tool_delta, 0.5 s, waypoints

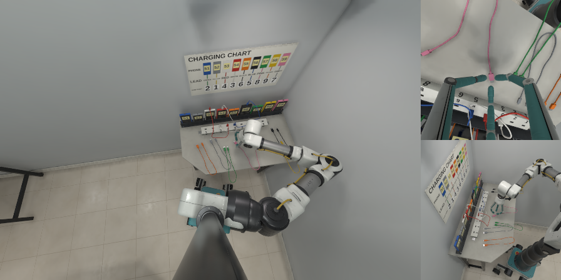R 191 1022 379, -9 99 11, -99 -8 -7, 24, tips 0 -18 199, 16 9 199, -16 9 199. Base. Camera 1080, 0 93 36, 100 0 0

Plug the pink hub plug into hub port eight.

R491509501498497486501t500499500i500500500m500500500 B500500500
